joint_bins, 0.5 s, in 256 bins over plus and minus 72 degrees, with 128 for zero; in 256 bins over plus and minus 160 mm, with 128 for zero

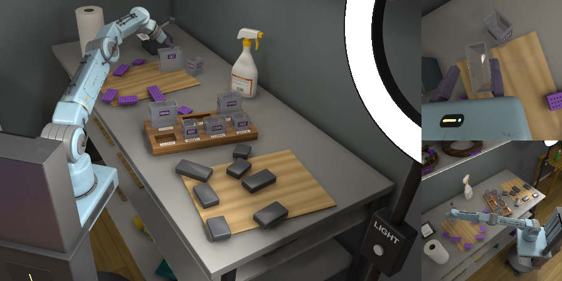R joints -7 67 -25 30 -37 70 -136, 848 -101 148, 40 -60 -69, -84 -55 0, 61. Torso joints 586. Base. Camera -869 -665 936, 79 17 -59, 23 -97 3

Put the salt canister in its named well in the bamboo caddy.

129 132 128 120 128 133 125 217 128 128 128 128
